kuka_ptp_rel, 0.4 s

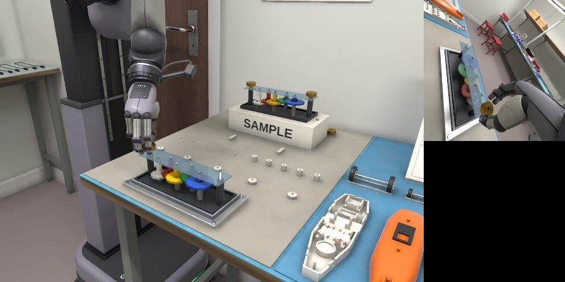R joints 133 1 -4 135 51 36 4, 373 -255 81, -1 -1 -100, 53 -85 0, 31, tips 13 17 104, 20 60 105, 5 61 105, -8 34 55. Torso joints 791. Base. Camera 822 -648 342, -55 73 -40, 80 60 0

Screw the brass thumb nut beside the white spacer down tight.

PTP_REL {A1 3.82, A2 16.10, A3 -12.31, A4 0.21, A5 -56.33, A6 -0.19, A7 -10.69}
GRIP(31.0)
